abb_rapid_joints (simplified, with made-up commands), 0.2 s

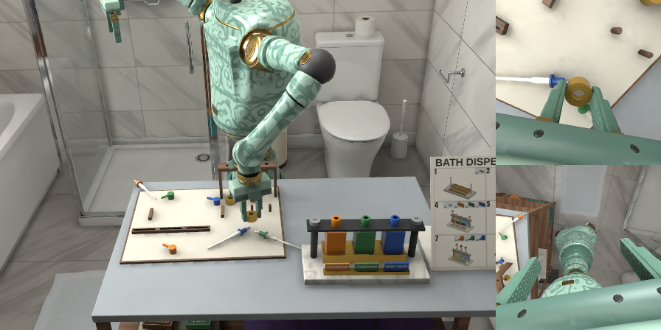R joints 133 27 -102 89 -96 119 -159, 443 -119 438, 0 0 -100, 0 -100 0, 110. L joints 29 107 -72 116 -108 49 -90, 222 532 63, 0 0 -100, -100 1 0, 33. Torso joints 383. Base. Camera 669 1741 1032, -29 -80 -53, -93 36 -3
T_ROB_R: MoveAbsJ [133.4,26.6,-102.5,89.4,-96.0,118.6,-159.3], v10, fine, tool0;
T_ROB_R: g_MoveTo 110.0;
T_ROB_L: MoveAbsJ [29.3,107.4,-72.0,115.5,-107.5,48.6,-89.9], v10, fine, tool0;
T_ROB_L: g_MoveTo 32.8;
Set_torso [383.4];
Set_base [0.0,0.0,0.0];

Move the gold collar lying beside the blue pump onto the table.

T_ROB_L: MoveAbsJ [29.0,112.8,-79.3,115.4,-100.4,39.6,-95.5], v300, fine, tool0;
T_ROB_L: g_MoveTo 26.9;
Set_base [0.1,0.0,0.0];
